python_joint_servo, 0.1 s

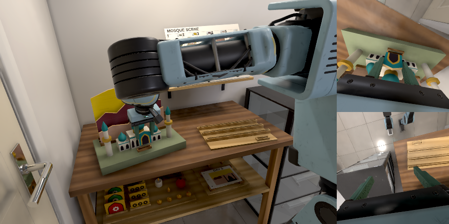R joints 100 38 -82 125 -86 97 -93, 341 -132 279, 0 0 -100, 0 100 0, 110. L joints 101 94 -114 107 -105 54 -151, 357 550 112, 26 4 -96, -17 98 -1, 49. Torso joints 504. Base. Camera -337 633 513, 88 -23 -41, -28 -96 -5
right.servo_j([1.753, 0.668, -1.426, 2.186, -1.495, 1.689, -1.618])
right.gripper.move(0.110)
left.servo_j([1.769, 1.634, -1.992, 1.871, -1.833, 0.937, -2.639])
left.gripper.move(0.049)
torso.move(0.504)
base.move(0.000, 0.000, 0.000)

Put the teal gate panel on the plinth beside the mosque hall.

right.servo_j([1.753, 0.668, -1.426, 2.187, -1.495, 1.689, -1.618])
left.servo_j([1.757, 1.626, -2.000, 1.849, -1.833, 0.915, -2.648])
left.gripper.move(0.039)
